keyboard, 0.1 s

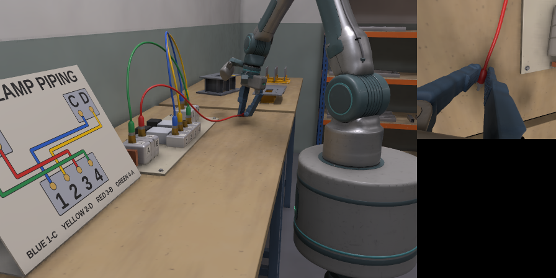R 123 339 1481, -19 98 -3, -78 -13 62, 13. Base. Camera 374, 0 28 96, 100 0 0

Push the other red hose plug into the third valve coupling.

> d3 r6 s7 k4 j3 x13
